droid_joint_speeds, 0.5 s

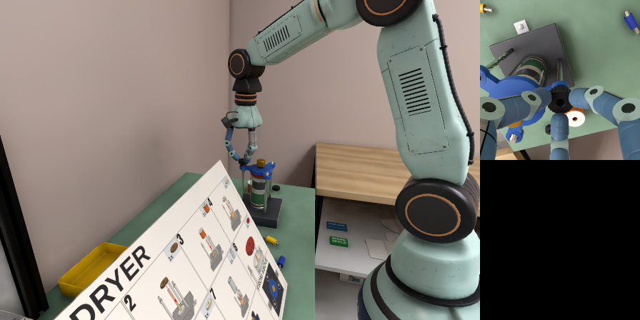R joints 26 6 102 5 63 19, 387 -186 183, 0 -1 -100, 69 -73 1, 19, tips 0 -18 147, 15 9 146, -15 8 146. Torso joints 223. Base. Camera 203 543 448, 24 -91 -35, -96 -27 3

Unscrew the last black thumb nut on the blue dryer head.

[0.00, 0.00, 0.00, 0.00, 0.00, -2.23, 0.84, 0.000, 0.000, 0.000, 0.000, 0.000, 0.000, -0.001, 0.003, 0.002, 0.000, 0.000, 0.000, 0.000]
